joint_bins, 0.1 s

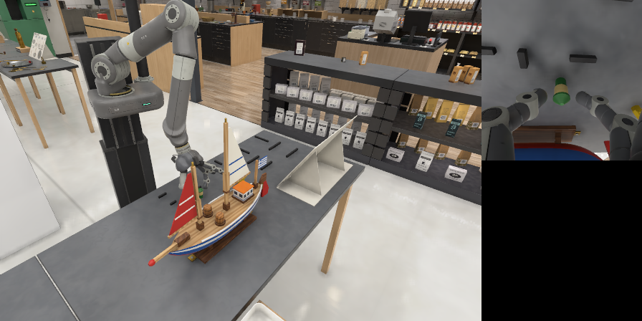R joints -46 55 -24 131 -27 -34 -28, 473 174 46, 31 16 -94, -31 95 6, 41, tips 0 -34 176, 30 123 159, 0 31 178, -30 125 157. Torso joints 949. Base. Camera 1353 -191 776, -71 46 -53, 54 84 1

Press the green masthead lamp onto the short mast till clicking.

128 130 128 127 130 126 128 70 128 128 128 128 128 128 128 128 128 128 128 128 128 128 128 128
